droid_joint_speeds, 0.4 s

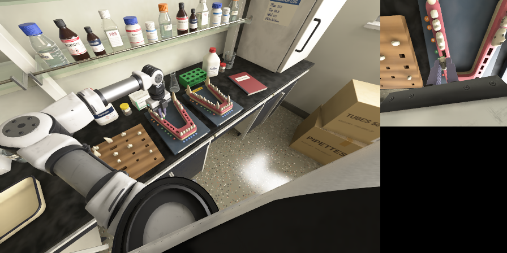R joints -48 100 93 107 81 84 94, 724 -44 117, 1 0 -100, 47 -89 0, 13. Torso joints 625. Base. Camera 240 -25 609, 57 -21 -79, -34 -94 0

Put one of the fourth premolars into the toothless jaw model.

[0.02, -0.06, 0.09, -0.01, 0.07, -0.05, -0.01, 0.91, 0.000, 0.000, 0.000, 0.000]
